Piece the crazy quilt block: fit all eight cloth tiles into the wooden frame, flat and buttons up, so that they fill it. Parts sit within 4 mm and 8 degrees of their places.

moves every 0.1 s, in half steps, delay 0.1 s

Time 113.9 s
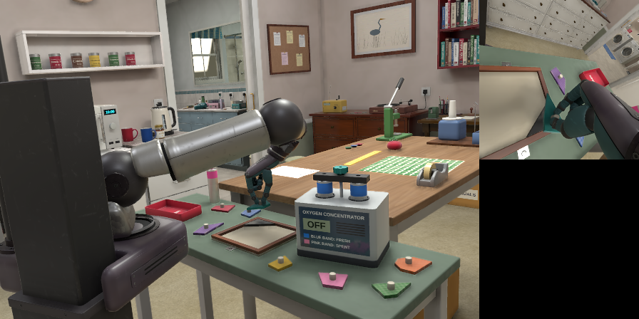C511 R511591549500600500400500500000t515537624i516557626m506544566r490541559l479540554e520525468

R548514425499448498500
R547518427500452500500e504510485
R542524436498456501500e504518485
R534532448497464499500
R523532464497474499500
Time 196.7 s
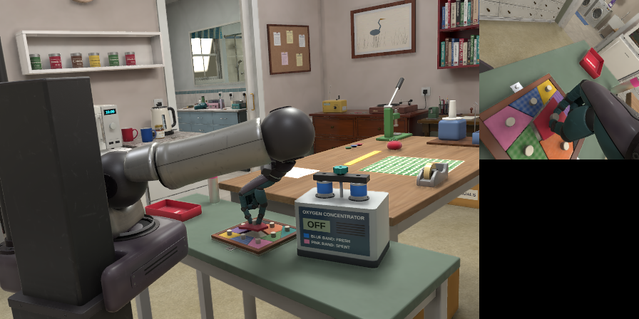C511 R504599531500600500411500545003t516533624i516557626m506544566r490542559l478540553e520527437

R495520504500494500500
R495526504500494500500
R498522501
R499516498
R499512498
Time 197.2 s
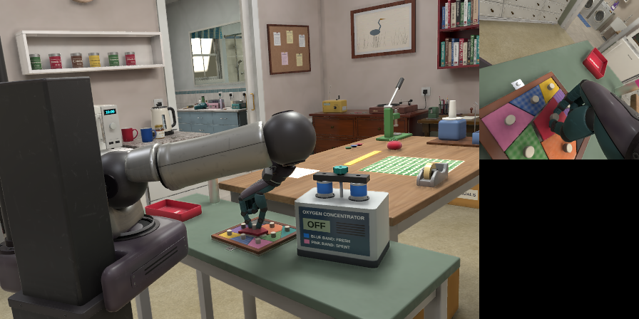C511 R503603531500600500410500543003t516533624i516557626m506544566r490542559l478540553e521529438

R497510499
R497508499
Rt500506499
hold
hold
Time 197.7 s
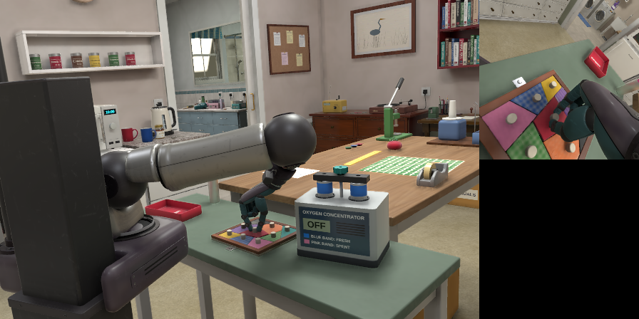C511 R503605531500600500410500543003t516533624i516557626m506544566r490542559l478540553e521530439

hold
Rt500503499i500497499
Rt500500499i500499500
Rt500498500i500502500
R497496499t500496500i500504500
R497494499t500493500i499510499m500500502r500500502l500500501
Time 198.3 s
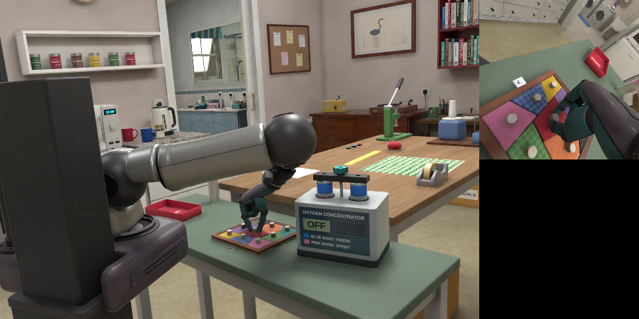C511 R503605531500600500410500543004t516531624i516558626m506544566r490542559l478540553e521530439

R497486499t500495500i499508499r500499504l501499503
R499470498t499500500i499504500m500500502r500499505l501498503e497490493
R502448499m500500502r500499503l501498503e495480493
R517422504m500500502r500500502l500500502e493470499
R535404511m500500502r500500502e492462508
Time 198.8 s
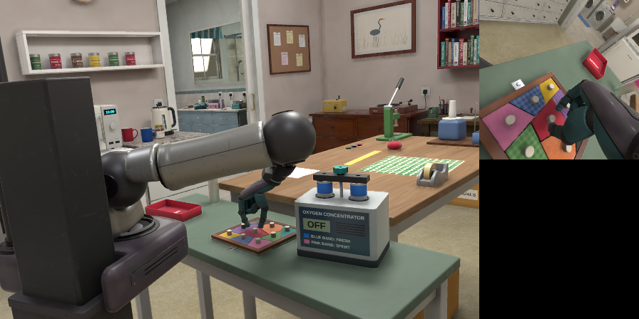C511 R503601531500600500410500543013t515527624i515567626m506544569r490540564l479538557e521529438

R558402518m500500502l500500501e495466519
R574408524m500500502l500500502e498474531
R573428523m500500502e501482537
R563446520m500500502e502490534
R540470511m500500502
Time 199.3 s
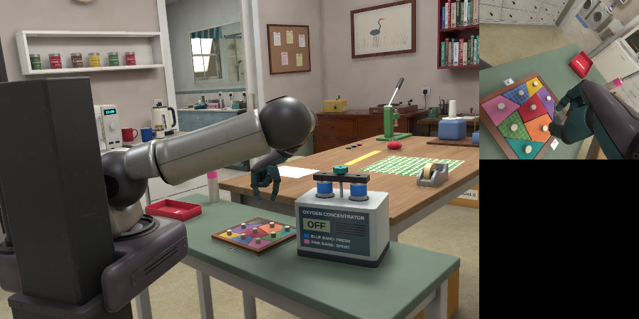C511 R515583535500600500410500543012t515528624i515566626m507543572r490540566l479539560e520522442

Rm500500502
hold
hold
hold
hold
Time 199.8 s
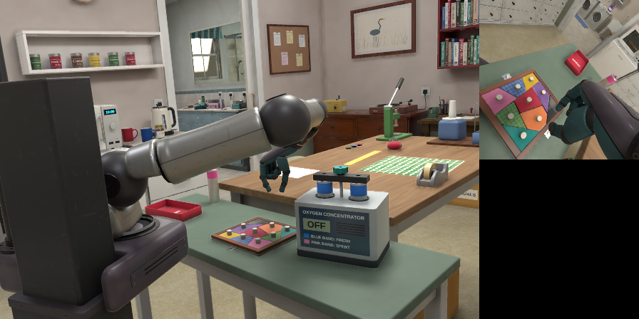C511 R520579536500600500410500543012t515528624i515566626m507543574r490540566l479539560e520522445

R497498499
hold
hold
hold
hold
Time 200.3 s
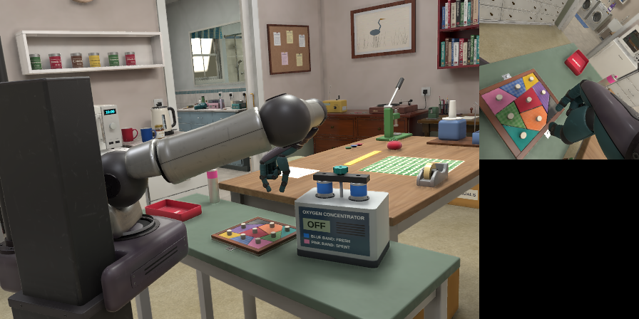C511 R520579536500600500410500543012t515528624i515566626m507543574r490540566l479539560e520522445

done
